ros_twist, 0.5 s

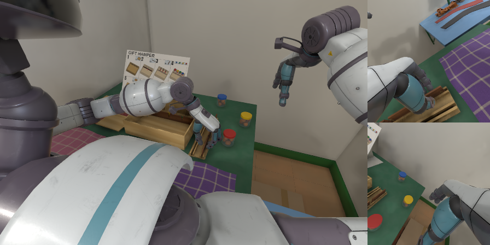R 689 -440 1081, -1 0 -100, 100 0 -1, 119, tips 21 -14 152, 30 130 154, 6 130 155. L 588 -202 850, -1 0 -100, 6 100 0, 16, tips 21 -39 153, 30 -76 154, 6 -76 155. Base. Camera 28 -269 1376, 77 23 -60, 29 -96 1

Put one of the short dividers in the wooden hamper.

right_twist: {linear: {x: 0.000, y: 0.000, z: 0.000}, angular: {x: 0.00, y: 0.00, z: 0.00}}
right_gripper: {position: 0.119}
right_thumb: {thumb_x: 0.000, thumb_y: 0.000, thumb_z: 0.000}
right_index: {index_x: 0.000, index_y: 0.000, index_z: 0.000}
right_middle: {middle_x: 0.000, middle_y: 0.000, middle_z: 0.000}
left_twist: {linear: {x: 0.000, y: 0.000, z: 0.000}, angular: {x: 0.00, y: 0.00, z: 0.00}}
left_gripper: {position: 0.000}
left_thumb: {thumb_x: 0.000, thumb_y: -0.011, thumb_z: 0.000}
left_index: {index_x: 0.000, index_y: 0.014, index_z: 0.000}
left_middle: {middle_x: 0.000, middle_y: 0.015, middle_z: -0.002}
cmd_vel: {linear: {x: 0.000, y: 0.000}, angular: {z: 0.000}}
